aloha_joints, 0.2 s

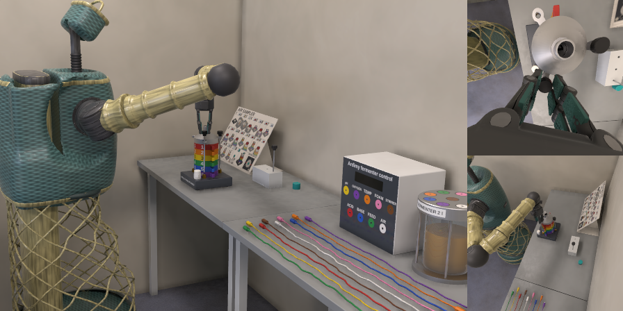R joints 119 46 75 125 -71 -84 11, 566 -118 268, 1 -1 -100, 91 -42 1, 22. Torso joints 570. Base. Camera -618 -2487 780, 48 85 -23, 87 -49 2
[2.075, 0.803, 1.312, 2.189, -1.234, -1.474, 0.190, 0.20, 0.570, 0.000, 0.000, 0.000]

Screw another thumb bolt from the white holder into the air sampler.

[2.071, 0.803, 1.304, 2.194, -1.243, -1.465, 0.192, 0.13, 0.570, 0.000, 0.000, 0.000]
